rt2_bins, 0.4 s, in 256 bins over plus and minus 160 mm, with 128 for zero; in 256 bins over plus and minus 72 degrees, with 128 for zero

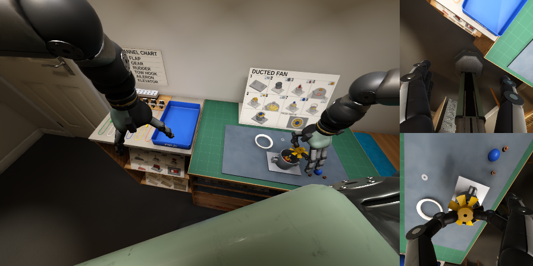R 290 -502 966, 1 -1 -100, -100 3 -1, 25, tips 0 -24 128, 23 79 145, 0 19 131, -23 78 145. L 405 68 1121, 0 0 -100, 0 -100 0, 126, tips 0 76 145, 23 -74 147, 0 -74 147, -23 -74 147. Base. Camera 125 -23 1470, 59 -17 -79, -28 -96 0

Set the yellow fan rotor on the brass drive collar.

0 129 145 117 128 128 128 236 128 128 128 128 128 128 128 128 128 128 128 128 128 128 128 128 128 128 0 128 128 128 128 128 128 128 128 128 128 128 128 128 128 128
